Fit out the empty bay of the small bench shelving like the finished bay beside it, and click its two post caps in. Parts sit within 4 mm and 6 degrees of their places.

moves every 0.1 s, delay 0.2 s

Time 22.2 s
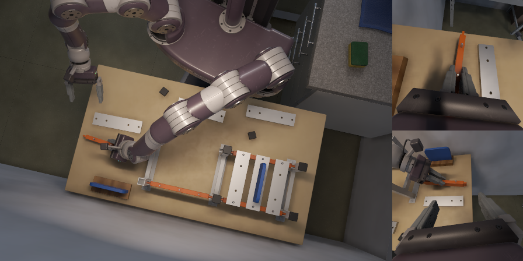C583 R401841322498570429400501504094e419733367 L415870285438576519531501595015e491776296

L501484501
hold
hold
hold
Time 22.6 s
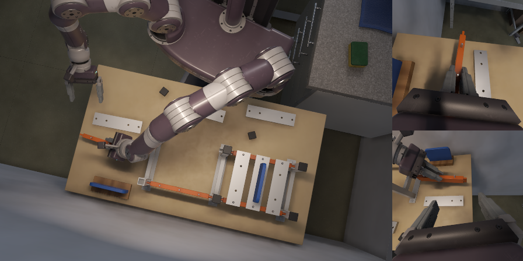C583 R402841322498570429400501504094e419733367 L415862285439576520531500595015e492767297

L508488500
L515476499
L522465499
L527459500
L530456499
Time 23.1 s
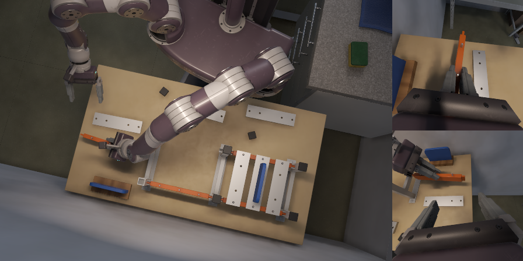C583 R401841322498570429400501504094e419733367 L417858285438576519531501595015e494762297

L533457499500501499500
L537460499500502499500
L540464498
L544470498501502500500
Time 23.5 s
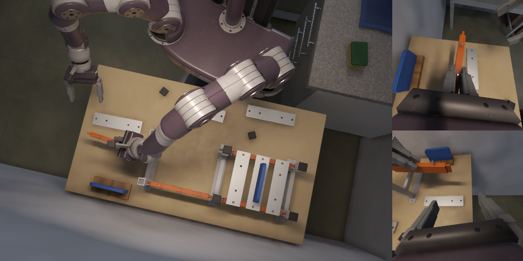C583 R402841322498570429400501504094e419733367 L429840284438576519531501595015e503743297

L548475498
L551481498500502499500
L553487497
L554493497
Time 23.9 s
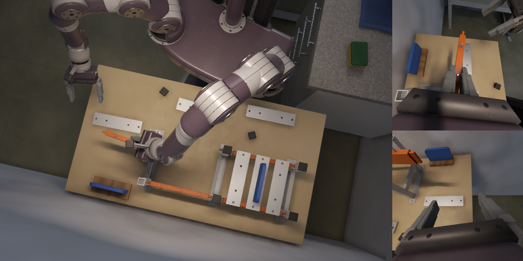C583 R402841322498570429400501504094e419733367 L447827283438576520533501595015e516728298

L555497498500502500500
L554499498
L554501498501502499500
L553504498
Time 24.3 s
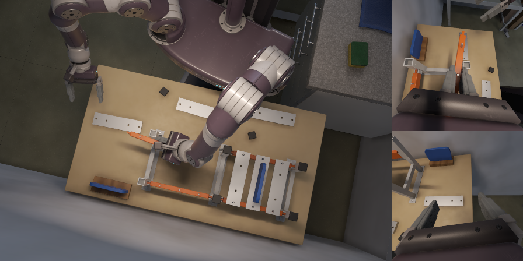C583 R402841322498570429400501504094e419733367 L470823281439576521534502594015e529721297

L548509498500501499500
L531520499
L513531500
L503531501
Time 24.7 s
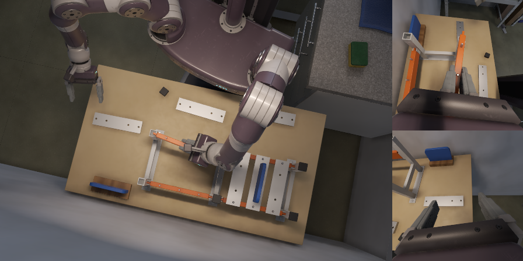C583 R402841322498570429400501504094e419733367 L491825280440577522536501593015e540719294

L501524501
L502513501
hold
hold
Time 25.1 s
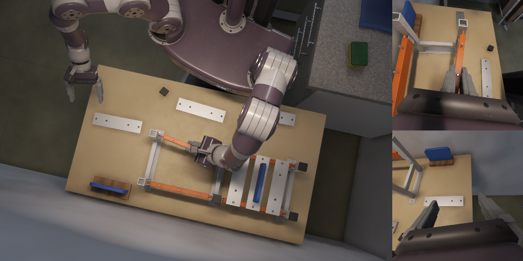C583 R401841321498570429400501504094e419733367 L494838279440577523536501593015e539728287

hold
L496500503500498501500
L493502506500496501500
L494502507500495500500
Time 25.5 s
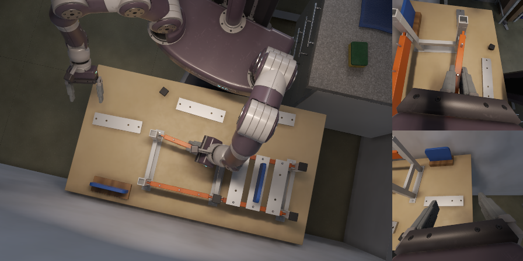C583 R402841322498570429400501504094e419733367 L495839280440577522536501593015e539729286

L496501506500495500500
L499500505500496501500
L502500505500496500500
L502500504500496500500
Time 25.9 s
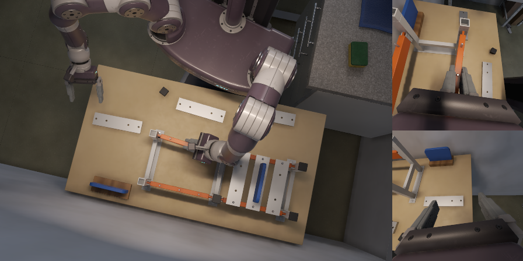C583 R402841322498570429400501504094e419733367 L491840282439577518530501595015e536729288

L502500504500497500500
L502502503500497500500
L503504503500497500500
L502508502
